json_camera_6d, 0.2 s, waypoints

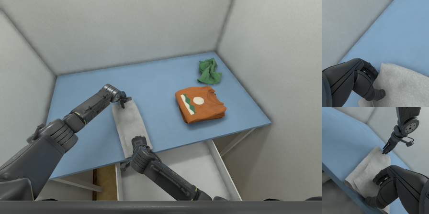R -111 201 689, -3 52 85, -33 -81 48, 40, tips 13 13 104, 17 65 106, 4 66 105, -10 66 103, -23 68 92. L -218 -20 846, 1 66 75, 4 75 -66, 40, tips 13 -13 104, 18 -66 105, 3 -66 105, -10 -67 103, -23 -68 92. Base. Head 0 54. Camera 1498, 0 -58 -82
{"right": {"position": [-0.111, 0.201, 0.689], "rotation": [-0.942, 0.271, -0.197, -0.334, -0.811, 0.480], "gripper": 0.040, "thumb": [0.013, 0.013, 0.104], "index": [0.017, 0.065, 0.106], "middle": [0.004, 0.066, 0.105], "ring": [-0.010, 0.066, 0.103], "little": [-0.023, 0.068, 0.092]}, "left": {"position": [-0.218, -0.020, 0.846], "rotation": [0.999, -0.037, 0.021, 0.041, 0.751, -0.659], "gripper": 0.040, "thumb": [0.013, -0.013, 0.104], "index": [0.018, -0.066, 0.105], "middle": [0.003, -0.066, 0.105], "ring": [-0.010, -0.067, 0.103], "little": [-0.023, -0.068, 0.092]}, "base": [0.000, 0.000, 0.000], "head": [0.000, 0.951]}

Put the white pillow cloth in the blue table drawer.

{"right": {"position": [-0.111, 0.201, 0.690], "rotation": [-0.942, 0.272, -0.198, -0.335, -0.811, 0.479], "gripper": 0.040, "thumb": [0.013, 0.013, 0.104], "index": [0.017, 0.065, 0.105], "middle": [0.004, 0.066, 0.105], "ring": [-0.010, 0.066, 0.103], "little": [-0.023, 0.067, 0.092]}, "left": {"position": [-0.218, -0.019, 0.847], "rotation": [0.999, -0.035, 0.020, 0.039, 0.752, -0.658], "gripper": 0.040, "thumb": [0.013, -0.013, 0.104], "index": [0.018, -0.066, 0.105], "middle": [0.003, -0.065, 0.105], "ring": [-0.010, -0.066, 0.103], "little": [-0.023, -0.068, 0.092]}, "base": [0.000, 0.000, 0.000], "head": [0.000, 0.951]}
